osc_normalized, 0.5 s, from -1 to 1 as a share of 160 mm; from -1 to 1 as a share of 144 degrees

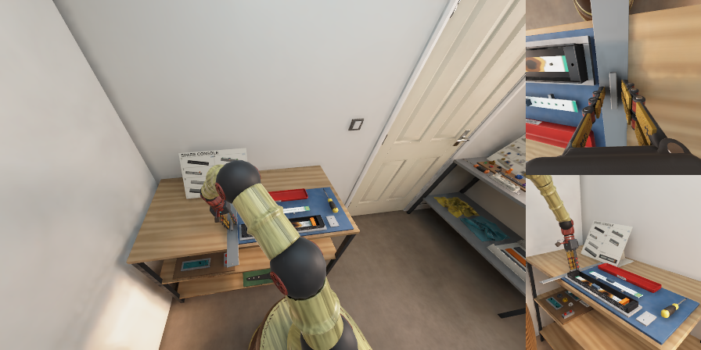R 632 119 32, -6 -23 -97, 24 94 -24, 34. Camera 57 163 900, 68 -28 -67, -38 -93 0

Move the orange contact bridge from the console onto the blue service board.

[-0.001, -0.006, 0.100, 0.000, 0.000, 0.000, 0.48]
